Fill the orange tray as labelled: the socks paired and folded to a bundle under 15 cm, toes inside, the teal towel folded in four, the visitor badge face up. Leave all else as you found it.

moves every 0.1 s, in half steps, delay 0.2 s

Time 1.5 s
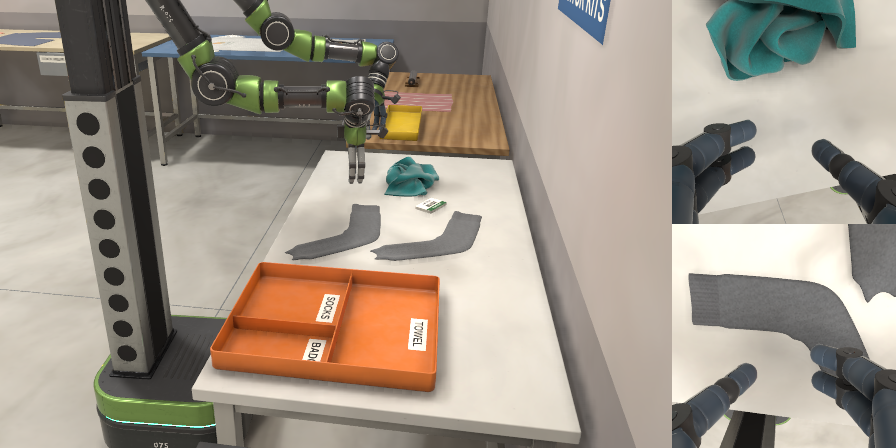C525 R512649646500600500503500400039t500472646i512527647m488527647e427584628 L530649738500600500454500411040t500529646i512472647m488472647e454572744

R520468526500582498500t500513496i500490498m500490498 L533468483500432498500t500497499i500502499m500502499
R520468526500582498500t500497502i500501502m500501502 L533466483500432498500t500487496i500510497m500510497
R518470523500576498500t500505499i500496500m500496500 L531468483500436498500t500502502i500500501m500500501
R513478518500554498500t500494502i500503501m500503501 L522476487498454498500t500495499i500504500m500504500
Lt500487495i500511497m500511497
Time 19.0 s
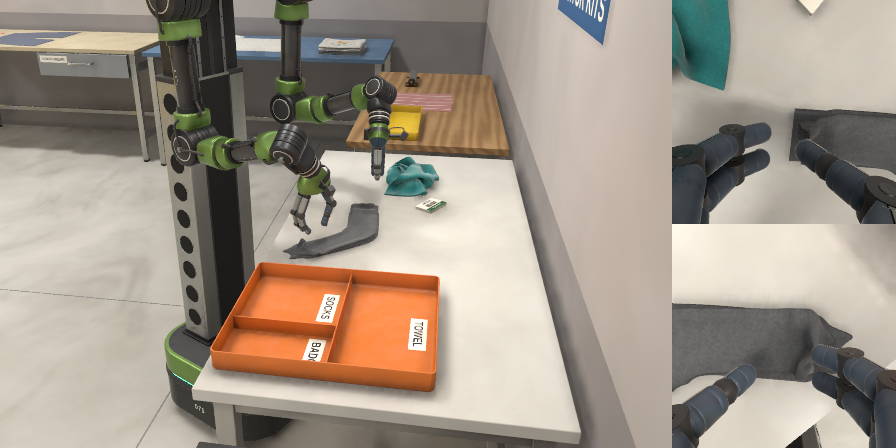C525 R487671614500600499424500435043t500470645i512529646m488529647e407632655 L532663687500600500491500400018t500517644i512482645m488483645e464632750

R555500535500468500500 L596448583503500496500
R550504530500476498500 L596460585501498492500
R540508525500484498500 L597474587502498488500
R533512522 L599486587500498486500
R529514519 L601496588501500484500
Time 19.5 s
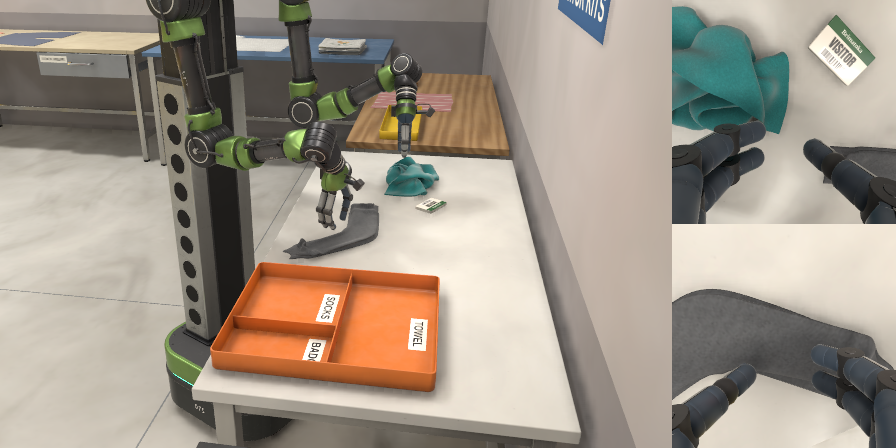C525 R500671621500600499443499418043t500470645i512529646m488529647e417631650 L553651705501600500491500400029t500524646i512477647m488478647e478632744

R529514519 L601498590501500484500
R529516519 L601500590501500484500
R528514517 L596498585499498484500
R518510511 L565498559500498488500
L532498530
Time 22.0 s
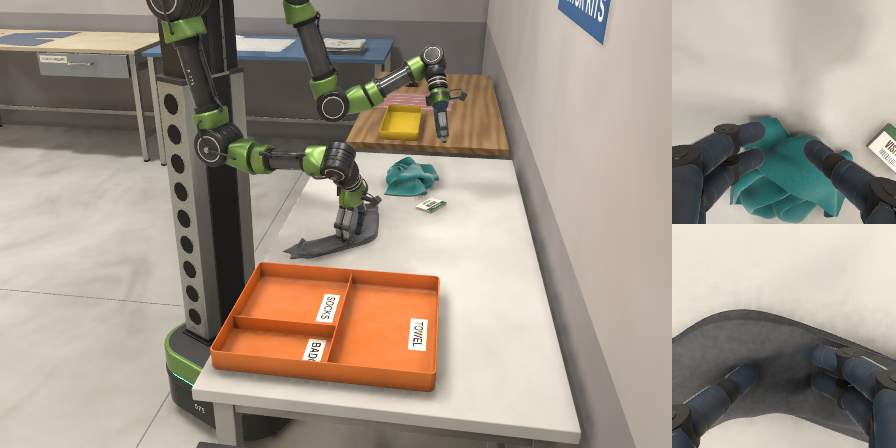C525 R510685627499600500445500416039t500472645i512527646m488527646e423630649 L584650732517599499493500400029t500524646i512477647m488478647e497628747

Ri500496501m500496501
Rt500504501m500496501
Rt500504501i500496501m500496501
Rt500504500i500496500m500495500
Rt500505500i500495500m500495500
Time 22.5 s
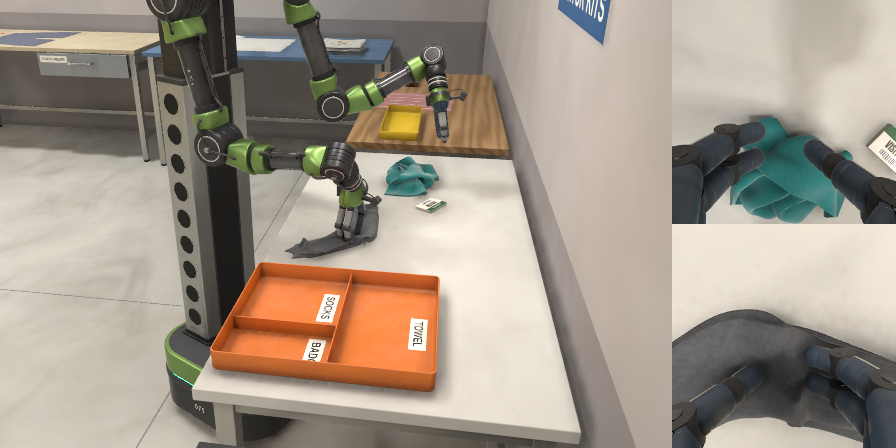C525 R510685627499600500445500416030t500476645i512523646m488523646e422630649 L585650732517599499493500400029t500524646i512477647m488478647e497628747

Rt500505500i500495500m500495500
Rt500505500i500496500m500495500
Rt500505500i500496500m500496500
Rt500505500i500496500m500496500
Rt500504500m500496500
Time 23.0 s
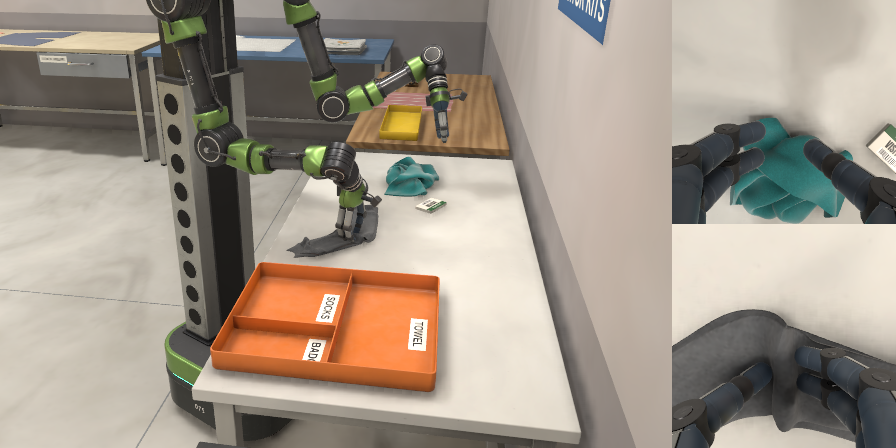C525 R510685627500600500445500416017t500483645i512516646m488516646e422630649 L585650732517599499493500400029t500524646i512477647m488478647e497628747

Rt500504501i500497501
Rt500504501i500497501m500496501
Rt500505500i500496501
Rt500500499i500495500m500496500
Ri500494500m500494500
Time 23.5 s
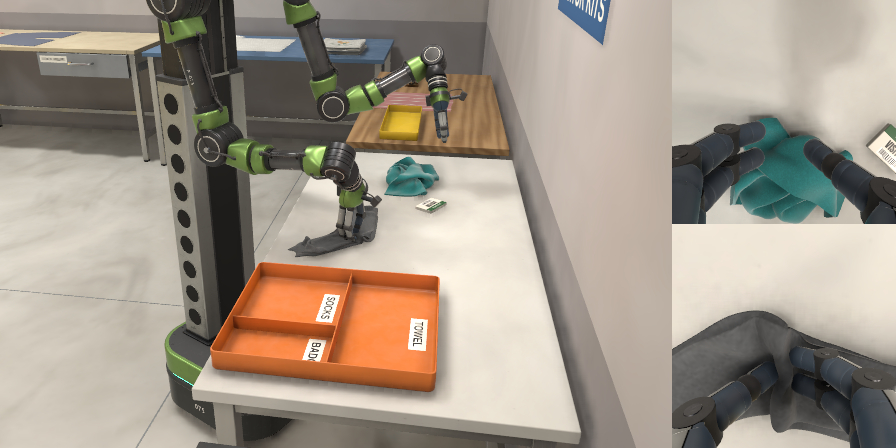C525 R510685627500600500445500416007t500488646i512512647m488512646e422630649 L585650732517599499493500400029t500524646i512477647m488478647e497628747

Ri500494499
Ri500499500m500494500
Rt500506498i500496498m500497498 L498498500
Rt500514494i500490495m500491495
Rt500521490i500485493m500486493
Rt500522489i500484492m500485492
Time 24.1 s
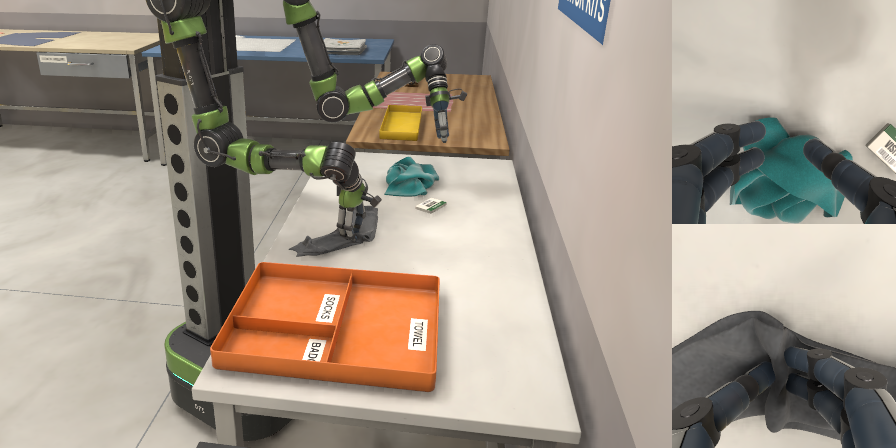C525 R510685627500600500445500416004t500486645i512508646m488507646e422630649 L584650731517599499493500400029t500524646i512477647m488478647e497628747

R496502501i500485493m500485493
R496474501
R496440499
R498412500
R498400500
R494400497500500498500
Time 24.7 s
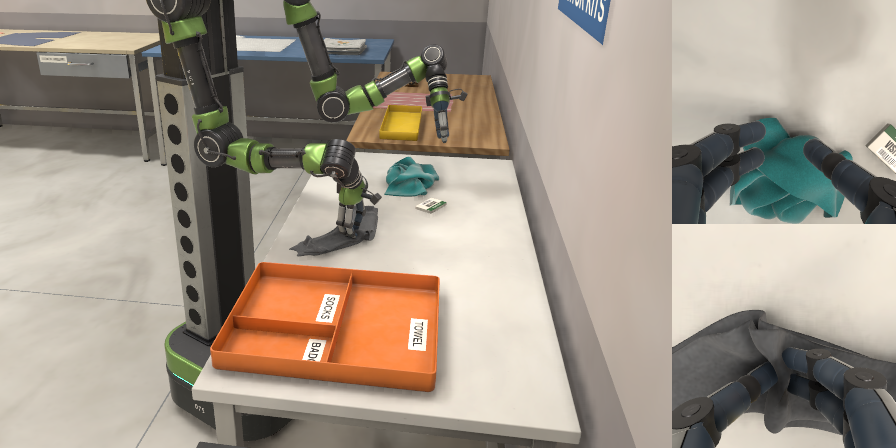C525 R510682627499600500446500416002t500488645i512507646m488508646e422630649 L585650731517599499493500400029t500524646i512477647m488478647e497629747

R493400491501502496500
R487400478501506494500
R483398465503510492500
R474398449504514488500
R468398438503518484500
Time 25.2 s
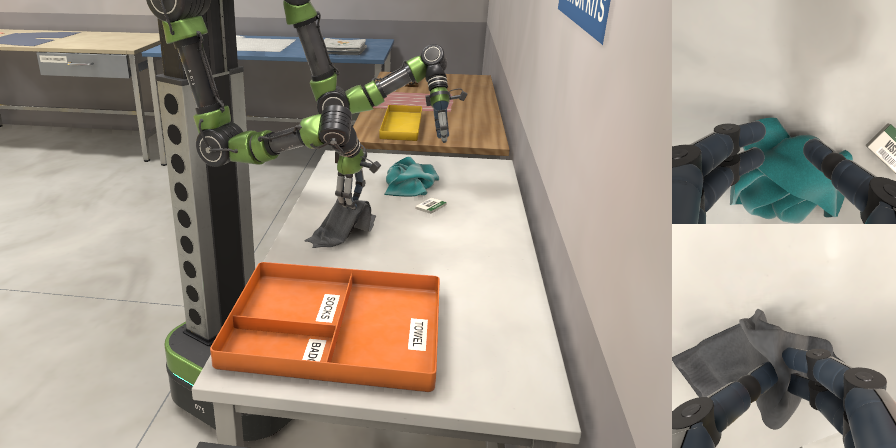C525 R509660626502600500444501417002t500488645i512507646m488508646e424629648 L585650732517599499493500400029t500524646i512477647m488478647e497628747

R463400429501520480500
R462402425502522478500
R461410419501520480500
R459422414501520484500
R457440406498520489500
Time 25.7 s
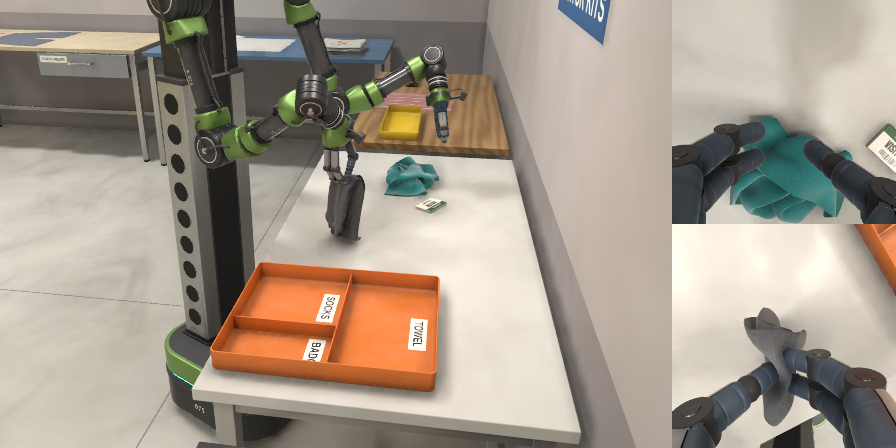C525 R503638613515599501435510425002t500488645i512507646m488508646e424629643 L585650731517599499493500400029t500524646i512477647m488478647e497628747

R452458399497520493500t500520490
R449474390496520497500
R448488386498520502500
R447496382497520504500
R447502380497520504500
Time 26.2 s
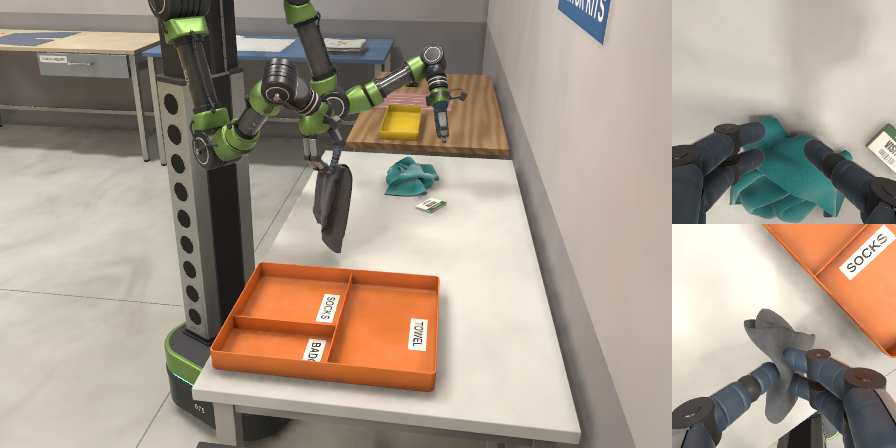C525 R494625592523597498425516435002t500488645i512507645m488507646e424627634 L585650731517599499493500400029t500524646i512477647m488478647e497628747

R445502379497518504500
R445502381497518504500
R445500381495518503500
R447500382495520503500
R447500382495520503500
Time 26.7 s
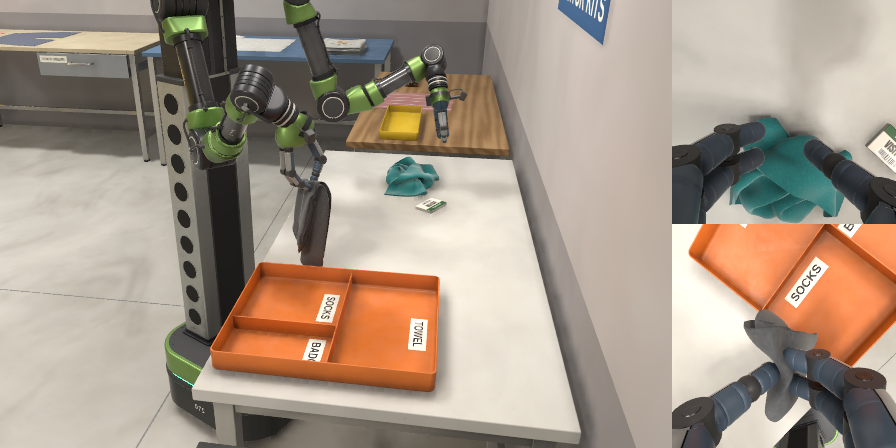C525 R482625566520598494417514447002t500488645i512506645m488507646e423623622 L584650731517599499493500400029t500524646i512477647m488478647e497628747

R447500382497520504500
R447500382497520504500
R449500388497518504500
R464500423497512504500
R480498462
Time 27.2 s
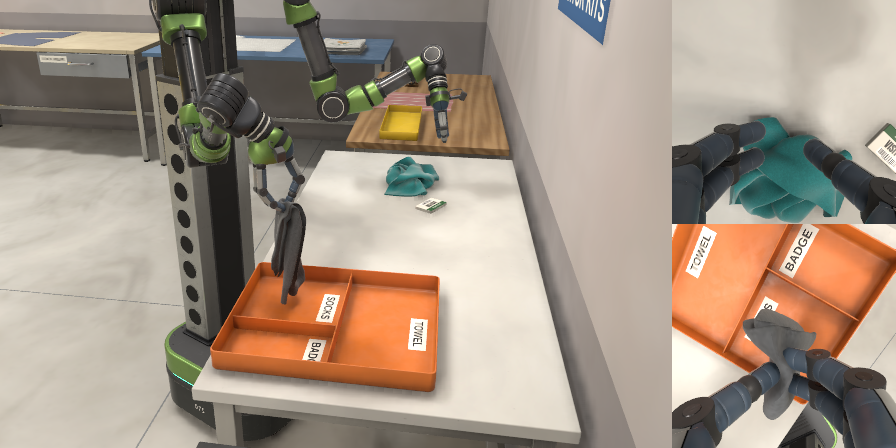C525 R471626540516598490409511459001t500489644i512507646m488507646e421616609 L584650731517599499493500400029t500524646i512477647m488478647e497628747

hold
hold
hold
hold
hold
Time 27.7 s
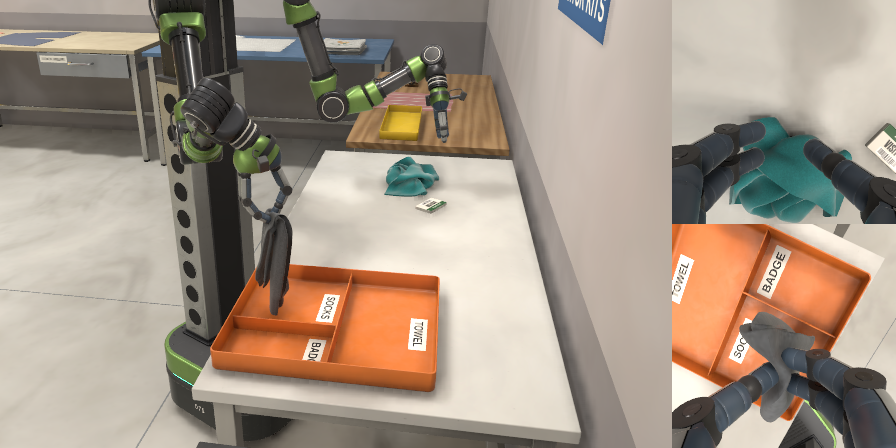C525 R466626529514598488407509464001t500489644i512507646m488507646e420613603 L584650731517599499493500400029t500524646i512477647m488478647e497628747

hold
hold
hold
hold
hold
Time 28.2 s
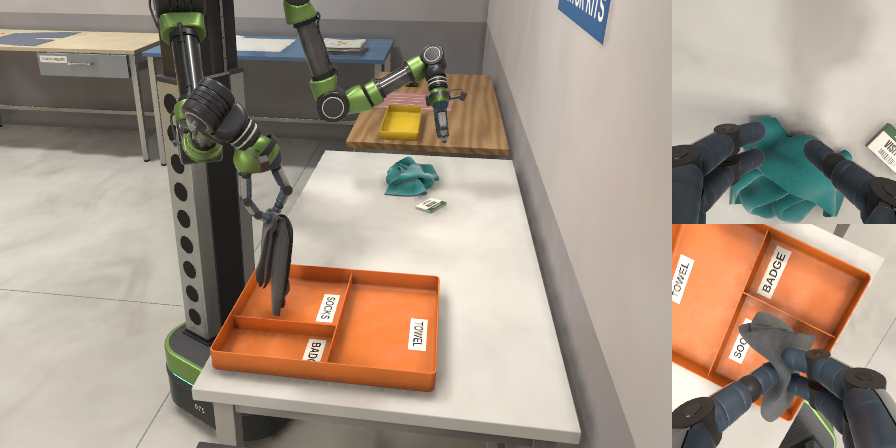C525 R466626529514598488407509464001t500489644i512507646m488507646e420613603 L584650731517599499493500400029t500524646i512477647m488478647e497628747

hold
hold
hold
hold
hold
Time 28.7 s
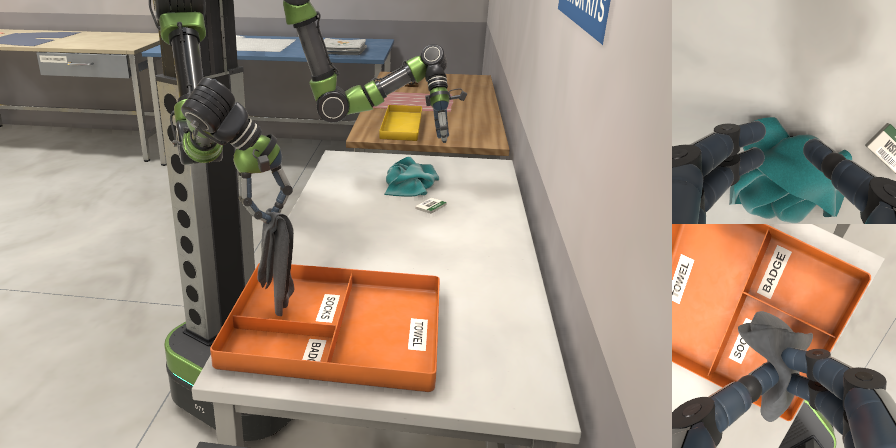C525 R466626529514598488407509464001t500489644i512507646m488507646e420613603 L584650731517599499493500400029t500524646i512477647m488478647e497628747

hold
hold
hold
hold
hold
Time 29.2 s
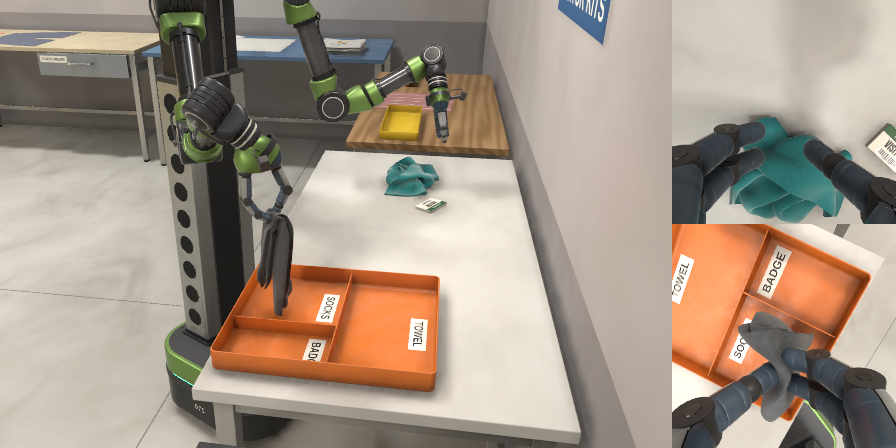C525 R466626529514598488407509464001t500489644i512507646m488507646e420613603 L584650731517599499493500400029t500524646i512477647m488478647e497628747

hold
hold
hold
hold
hold
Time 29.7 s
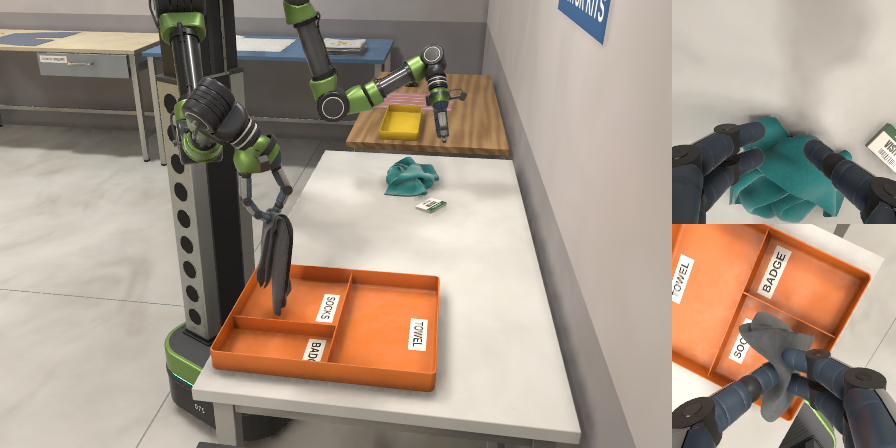C525 R466626529514598488407509464001t500489644i512507646m488507646e420613603 L584650731517599499493500400029t500524646i512477647m488478647e497628747

hold
hold
hold
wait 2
R510524500505502507500
R522550500512502514500
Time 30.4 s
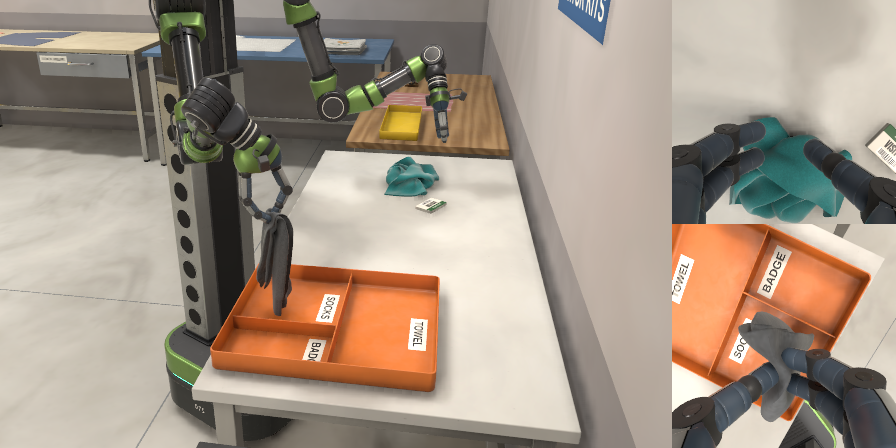C525 R466626529514598488407509464001t500489644i512507646m488507646e420613603 L584650731517599499493500400029t500524646i512477647m488478647e497628747

R532570501517502519500
R534572502517502521500
R539568508512508516500
R544562513509514510500
R549558520503522505500
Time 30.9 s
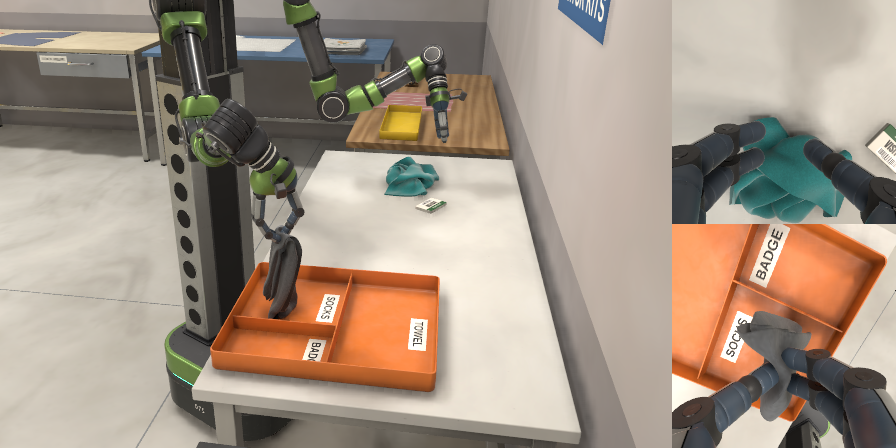C525 R471638529503600497406502466001t500489644i512507646m488507646e424611602 L584650731517599499493500400029t500524646i512477647m488478647e497628747

R553556525502526500500
R553554525498528500500
R555554525498530500500
R555554525498530500500
R553554525498530500500
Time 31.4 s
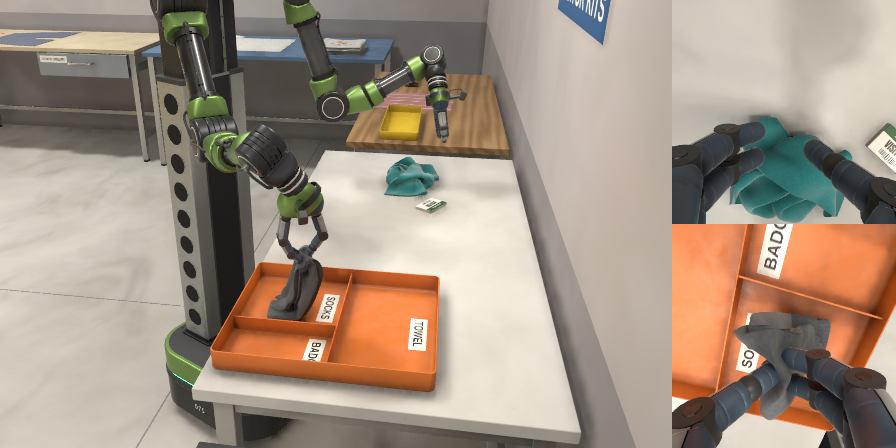C525 R483651533500600500402500482001t500489644i512507646m488507646e428612606 L584650731517599499493500400029t500524646i512477647m488478647e497629747

R538548527498530498500
R517542529500532498500
R483528532500534498500
R452518533500536500500
R434514532498536500500
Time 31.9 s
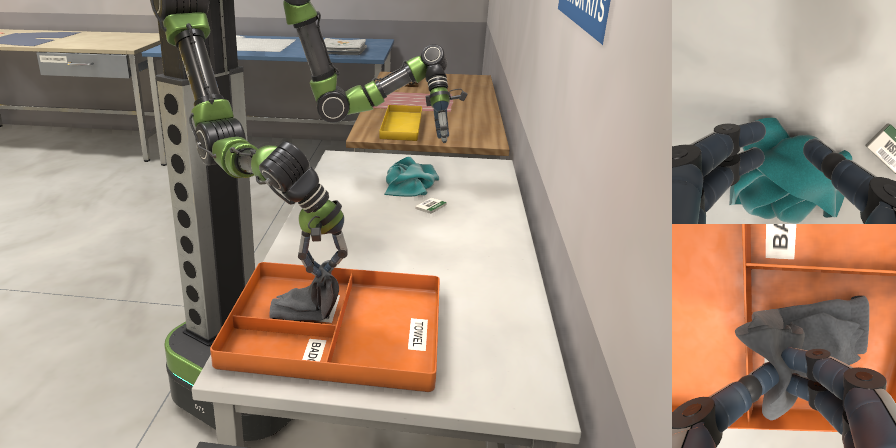C525 R491662539499600500400499506001t500489644i512506645m488507646e430616613 L585650731517599499493500400029t500524646i512477647m488478647e497628747

R432516529498534500500
R437522524500528500500
R446526520500522500500
R453532513500516500500
R458536509500514500500
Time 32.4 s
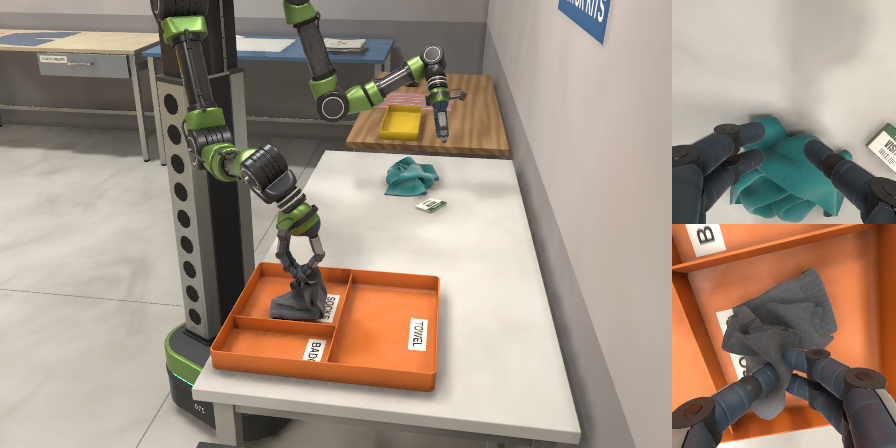C525 R479666545500600500405500530000t500489644i512506645m488507646e422624625 L584650731517599499493500400029t500524646i512477647m488478647e497628747

R461540506500510500500
R463542504500508502500
R465544502500506502500
R467542503500506500500
R477530502500504500500
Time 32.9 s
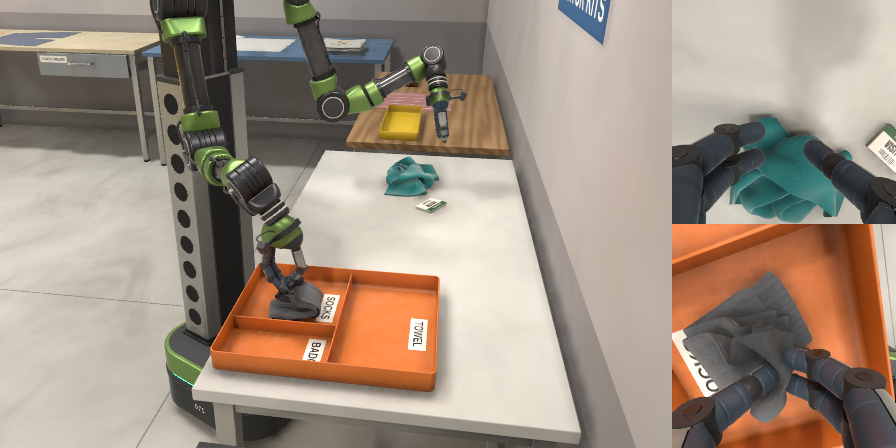C525 R470674547500600500408500538000t500489644i512506645m488507646e417627631 L584650731517599499493500400029t500524646i512477647m488478647e497628747

hold
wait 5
R498498502t500515493i500489495m500490495
Rt500500498i500504499m500503499
R498496502500500498500t500485501i500518501m500518501
Rt500481501i500521501m500521501
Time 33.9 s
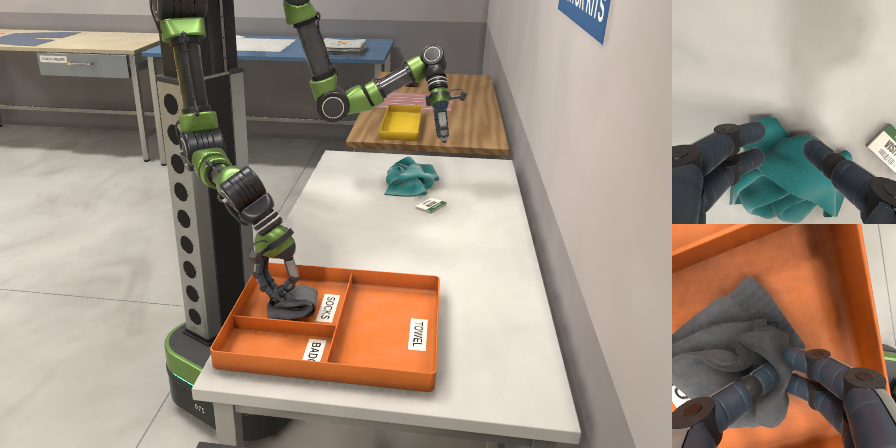C525 R467679547499600500408499540000t500489644i512507646m488507646e415628633 L584650731517599499493500400029t500524646i512477647m488478647e497628747

R498494500t500480502i500520501m500521501
R498492500t500485501i500510500m500510500
R500472500t500490500
R500450500t500498500
R500430500t500503500m500499500 L498500502
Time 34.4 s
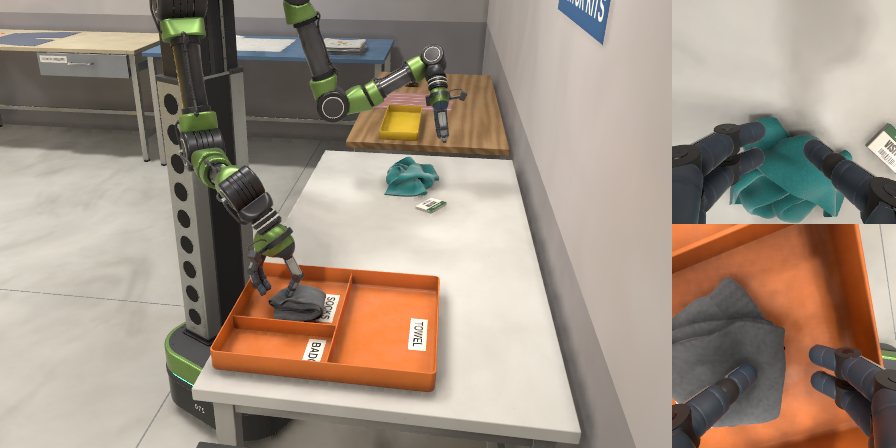C525 R466679547500600500408500540044t500468645i512529647m488529647e415628633 L584650731517599499493500400029t500524646i512477647m488478647e497628747

R500424500i500496500m500496500 L497502504t500499500i500501500
R500426498500496500500t500505500 L492514511500492502500t500496499i500503499m500503499
R503434494500494500500t500505500 L487528520499482506500t500499500i500501500m500501500
R508450487500488500500t500505500m500498500 L477554539498468512500
R513462482502484500500i500498500m500498500 L469576554499456518500
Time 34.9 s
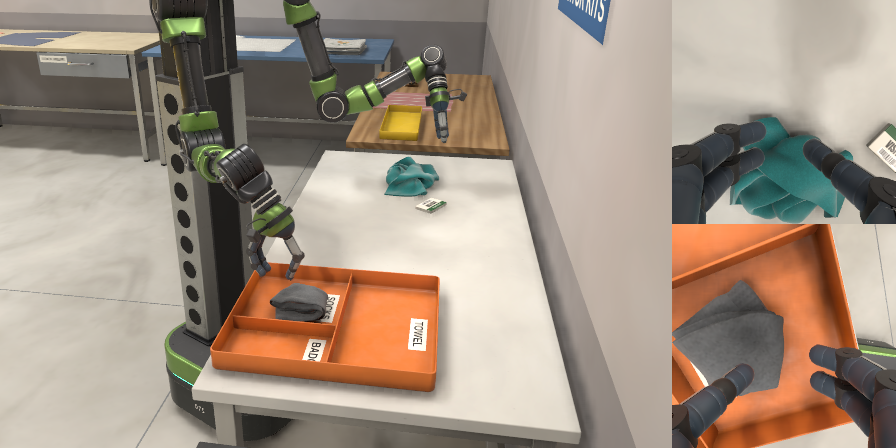C525 R467665547500600500408500540042t500468646i512527646m488527647e416627631 L584651732517599499494500400028t500523645i512478647m488478646e496629747

R516472478502480500500t500508498i500493499m500492499 L463592567496446522500
R516476478500480500500t500503499i500498500m500498500 L461594565496444522500
R511484484500484500500t500499500i500501500m500501500 L472566548495460515500
Rt500497501
hold
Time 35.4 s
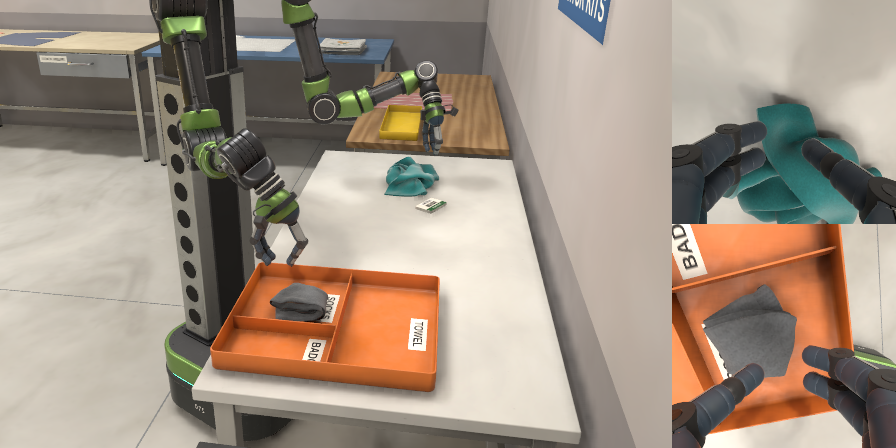C525 R470657543500600500404500529028t500477644i512522646m488521646e419624624 L578667743504600500526499403027t500523646i512478647m488478646e488630748

hold
R500498502m500501500
hold
hold
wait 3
R502502502498490502500t500491500i500509500m500509500
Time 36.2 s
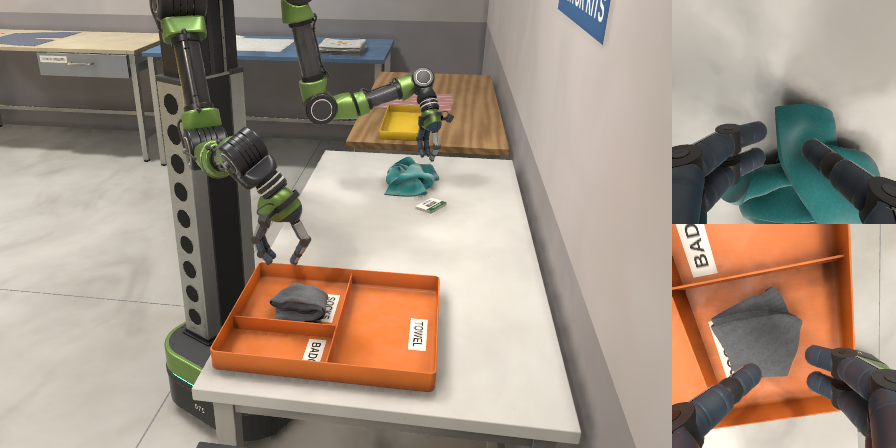C525 R471656542500600500403500525034t500474645i512525646m488525646e419623622 L576671746500600500534500406027t500523646i512478647m488478646e486631748

R504506503497478504500t500483500i500518500m500517500 L498500502
R506508501497470506500t500476500i500525500m500524500
R506508501497468506500t500473500i500527500m500527500
R506508501497468506500t500473500i500525500m500526500
R506510503497466506500t500479500i500519500m500521500
R506508503495466505500t500485499i500515499m500516499
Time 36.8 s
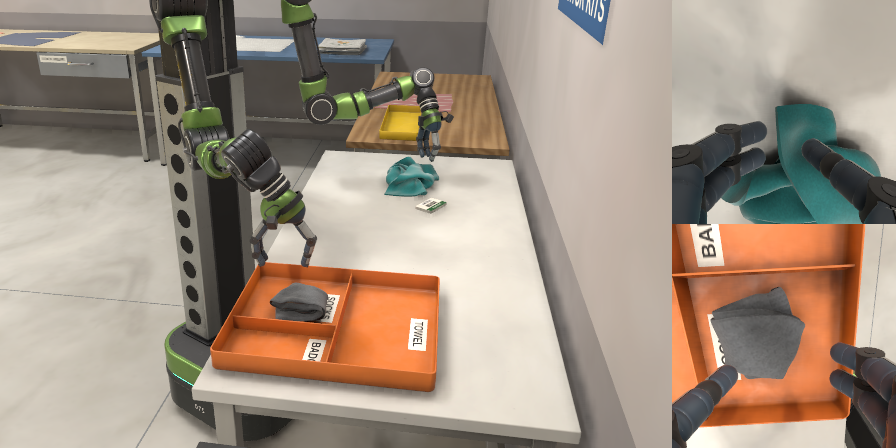C525 R472657542497600498401497510081t500450646i512548647m488548647e421623621 L576671746500600500534500406027t500523646i512478647m488478646e486631748

R506508501495468505500i500510499
R504508501495468505500
R504508501495468505500t500499500i500502500
R504510503495468505500
R506508503493468505500
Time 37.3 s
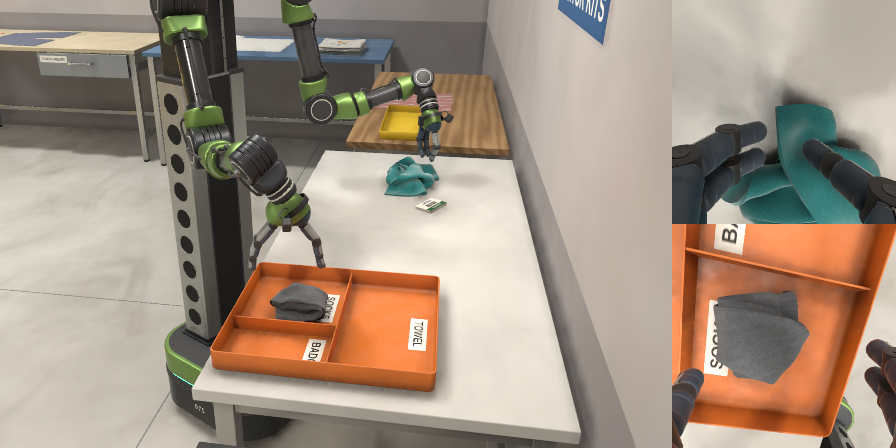C525 R473659542494600494401493486126t500427645i512572646m488572646e422621619 L576671746500600500534500406027t500523646i512478647m488478646e486631748

R506510503493468505500
R506508503493468505500
R506508501495468503500
R506508501493468503500
R504510503493468503500
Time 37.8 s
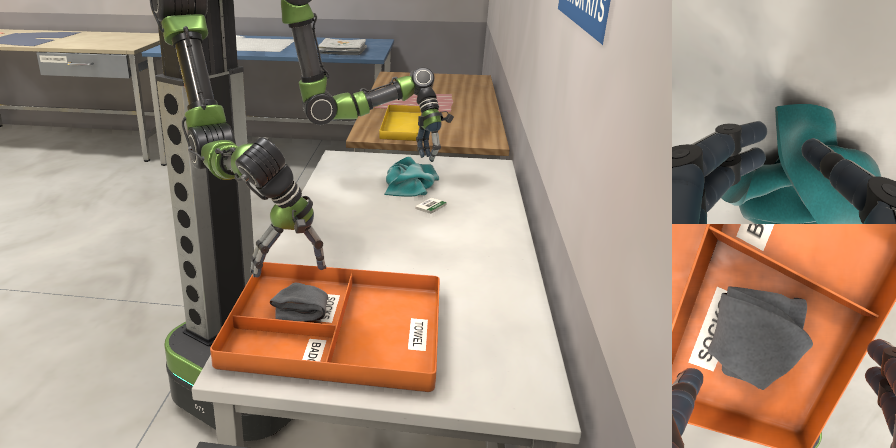C525 R474662542492599488408488463126t500427645i512572646m488572646e424621618 L576671746500600500534500406027t500523646i512478647m488478646e486631748

R504510503493468503500
R504510503493468503500
R504508503494468501500
R504510503494468501500
R504510503494468501500
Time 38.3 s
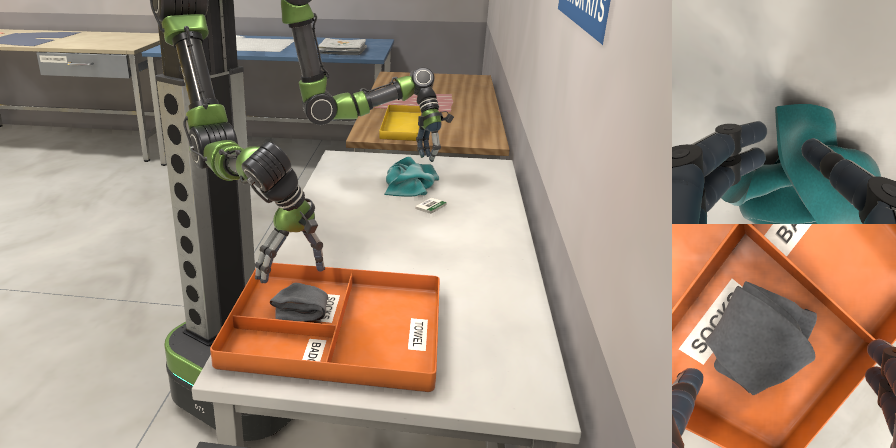C525 R476664542493598481420483442126t500427645i512572646m488572646e425620618 L576671746500600500534500406027t500523646i512478647m488478646e486631748

R504510503494468501500
R504508501492468501500
R504508503492468501500
R504508503492468501500
R504510503492468499500
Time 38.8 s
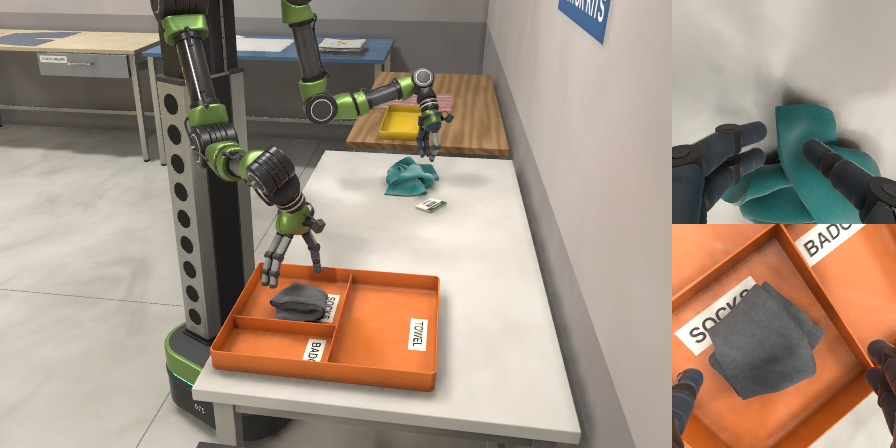C525 R477666542498597475437479426126t500427645i512572646m488572646e425620618 L576671746500600500534500406027t500523646i512478647m488478646e486631748

R504508503494470499500
R502506502496480499500
hold
hold
hold
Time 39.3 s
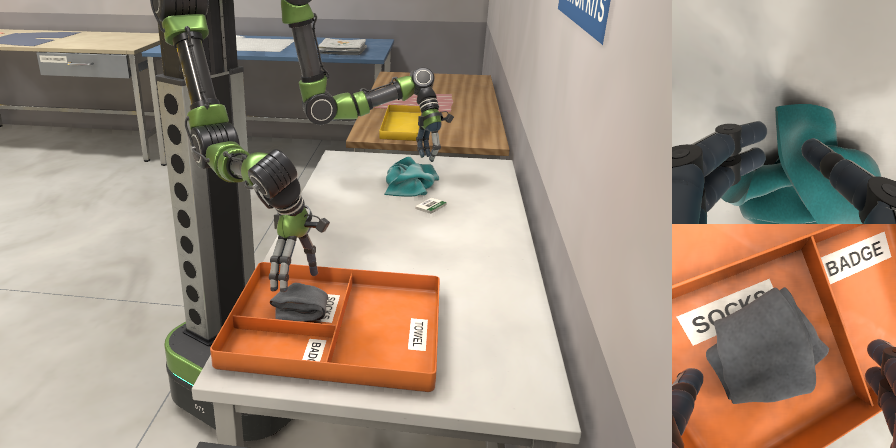C525 R478668542504595470455475414126t500427645i512572646m488572646e426621619 L576671746500600500534500406027t500523646i512478647m488478646e486631748

hold
hold
R498498500
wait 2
R498512498512502502500
R501524494524506504500
R501532492534510506500
R503534492536512504500
R501534496534512504500
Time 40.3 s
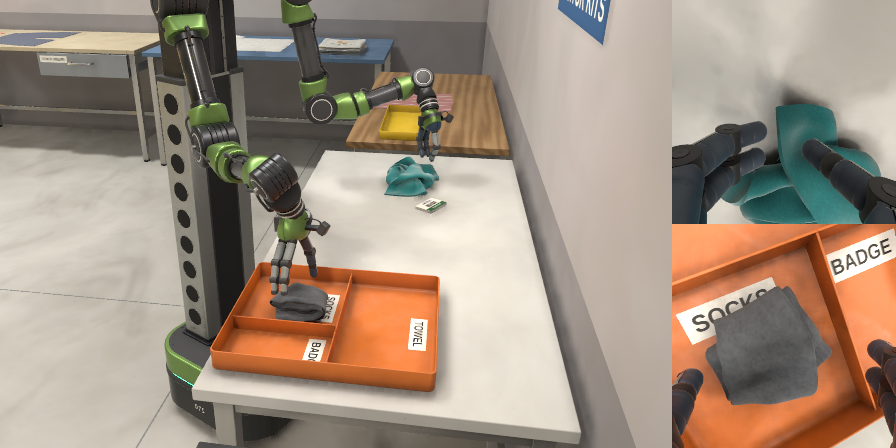C525 R478670542503597475455479413126t500427645i512572646m488572646e427619616 L576671746500600500534500406027t500523646i512478647m488478646e486631748

R500534498528510501500
R500534500518506501500
R500534500510504500500
R500536502
R498534502
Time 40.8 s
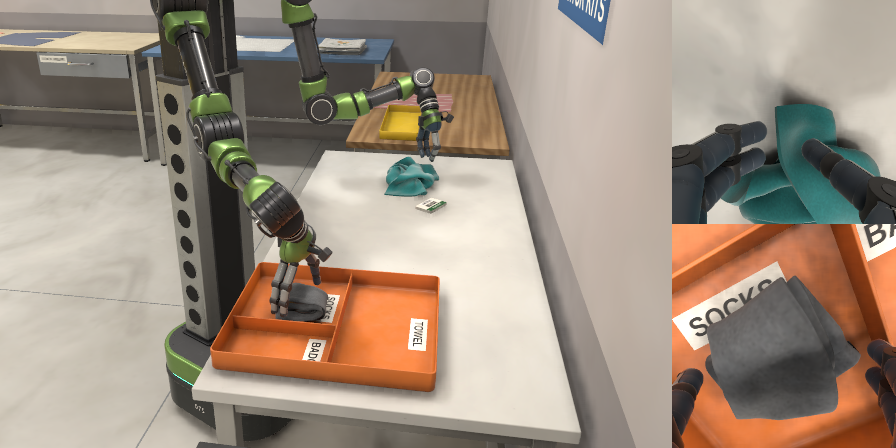C525 R479679541500600498448499415126t500427645i512572646m488572646e431609603 L576671746500600500534500406027t500523646i512478647m488478646e486631748

R498524502
hold
hold
Rt500505500i500495500m500495500
Rt500513500i500487500m500487500
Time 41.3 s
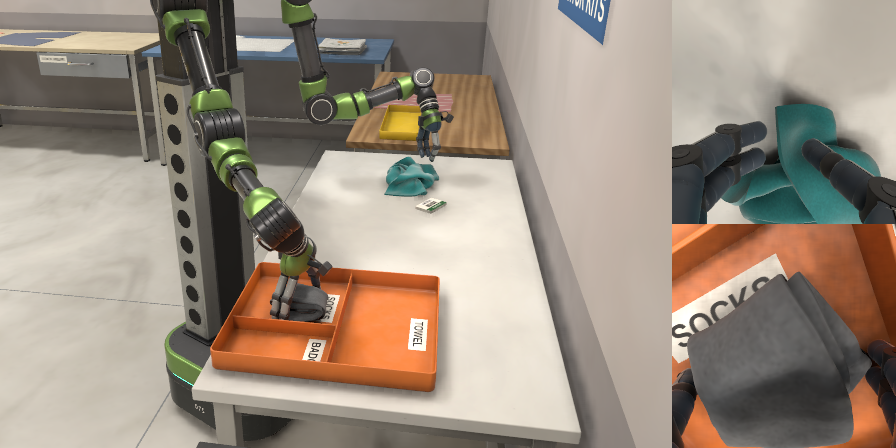C525 R479685541500600500447500415126t500427645i512572646m488572646e432607601 L576671746500600500534500406027t500523646i512478647m488478646e486631748

hold
Rt500512500i500488500m500488500
Rt500512500i500488500m500488500
Rt500502500i500499500m500499500
Rt500510501i500492501m500492501
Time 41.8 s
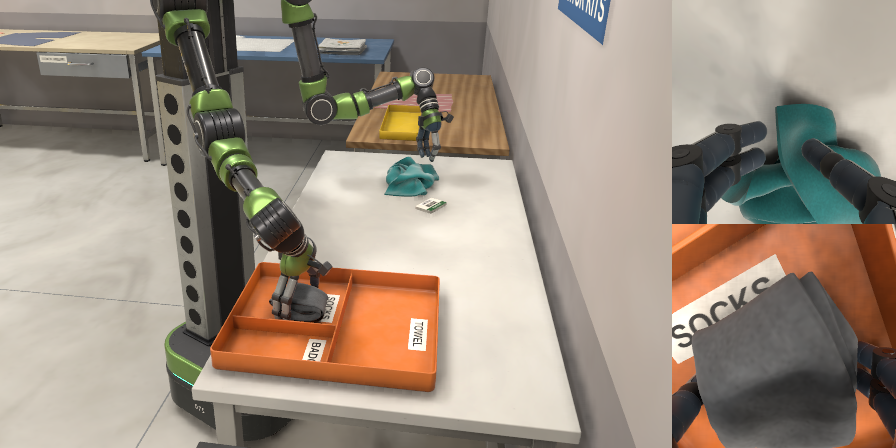C525 R479685541500600500447500415099t500441645i512557647m488557647e432607601 L576671746500600500534500406027t500523646i512478647m488478646e486631748

Rt500519499i500485500m500485500
Rt500526498i500479499m500479499
Rt500522497i500480499m500480499
Rt500515497i500484498m500484498
Rt500509499i500488499m500488499
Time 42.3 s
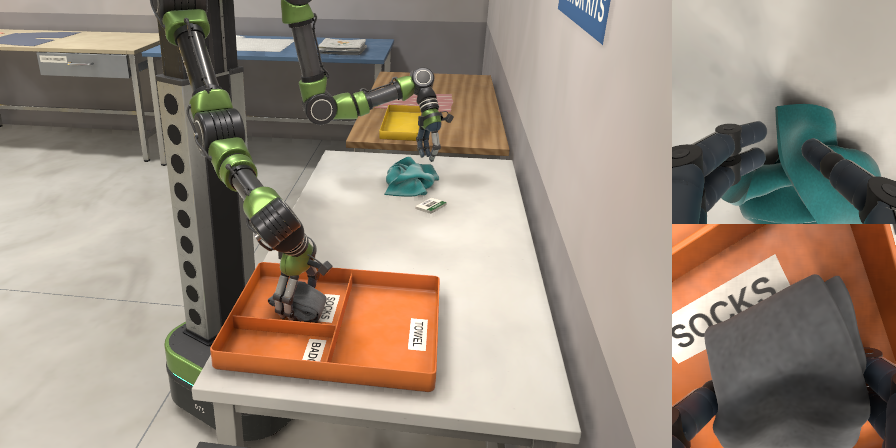C525 R479685541500600500447500415057t500465645i512539646m488539646e432607601 L576671746500600500534500406027t500523646i512478647m488478646e486631748

Rt500504500
Rt500501501
hold
Rt500499501i500499501m500499501
hold
Rt500499501i500500501m500500501
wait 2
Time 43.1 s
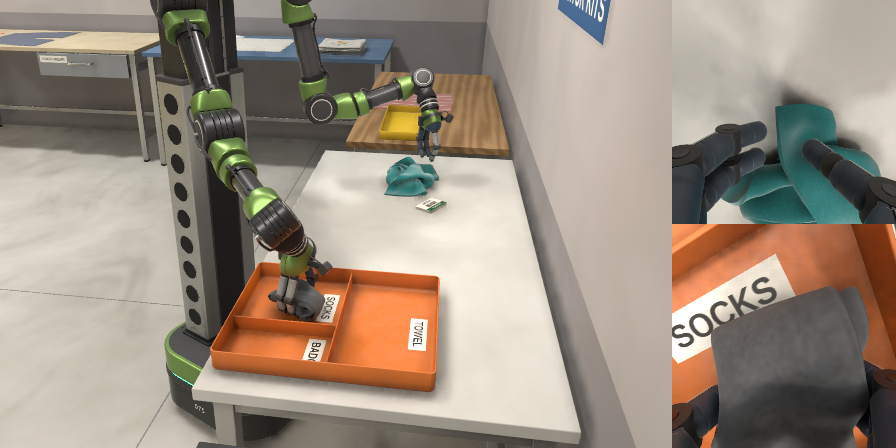C525 R479685541500600500447500415035t500474645i512525646m488525646e432607601 L576671746500600500534500406027t500523646i512478647m488478646e486631748

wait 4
Rt500499500
Rt500491502i500509502m500509502
Rt500475502i500525502m500525502
Rt500468500i500535500m500535500
Rt500470498i500533498m500533498
Rt500477496i500526496m500526496
Rt500484497i500514497m500514497
Ri500502500m500502500
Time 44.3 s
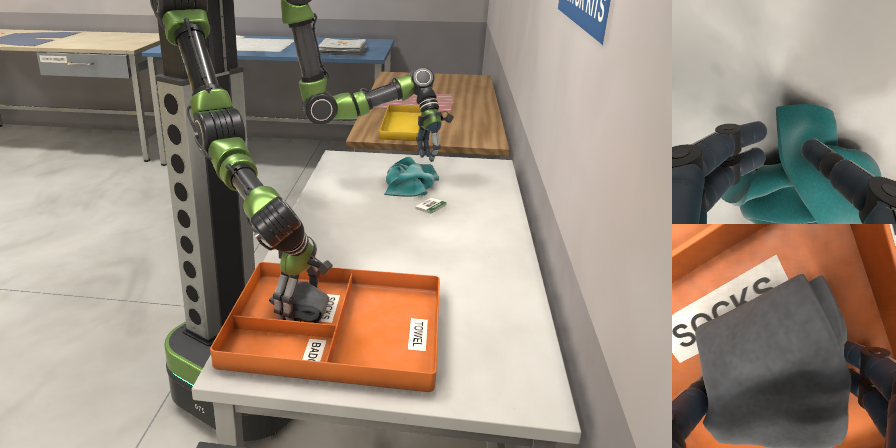C525 R479685541500600500447500415096t500443646i512556648m488556648e432607601 L576671746500600500534500406027t500523646i512478647m488478646e486631748

Rt500499500i500496501m500496501
Rt500506501
Rt500507502
Rt500506501
Ri500499500
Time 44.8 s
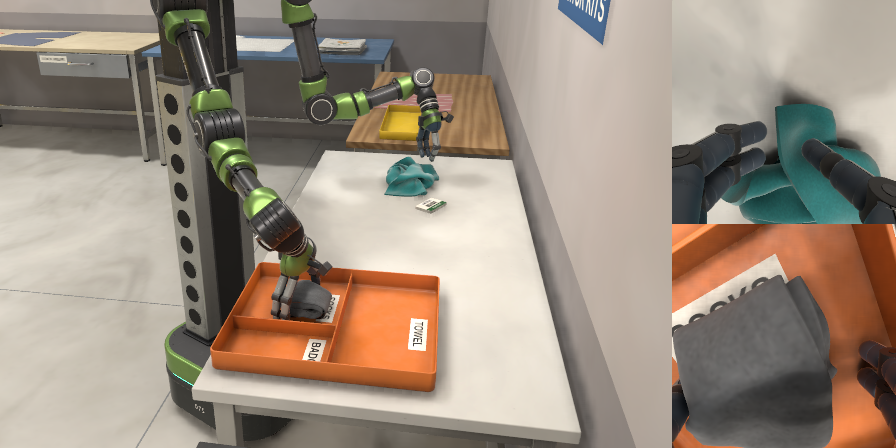C525 R479685541500600500447500415118t500430644i512565646m488564646e432607601 L576671746500600500534500406027t500523646i512478647m488478646e486631748

R500496502
R500492502498500500500
R500474502492500499500
R498454502485500495500
R497436504479500494500
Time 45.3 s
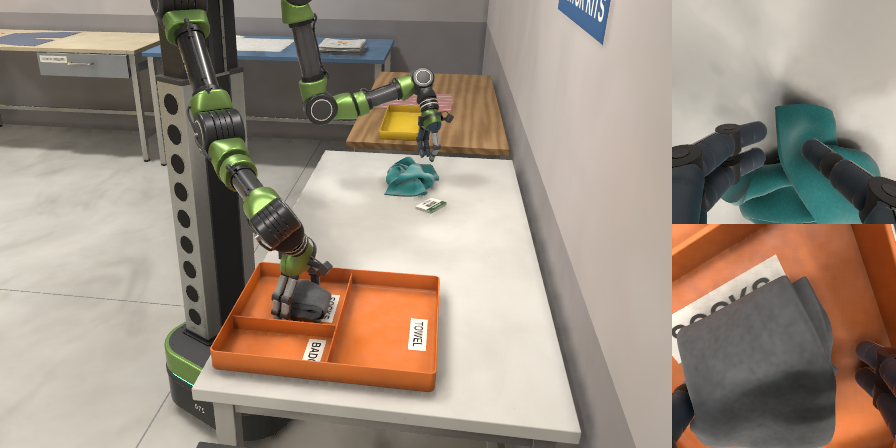C525 R479685541500600500447500415110t500436645i512563646m488564646e432607601 L576671746500600500534500406027t500523646i512478647m488478646e486631748

R497424506475500494500
R497420508473502493500
R497422506473502493500
R497446504481502495500
hold
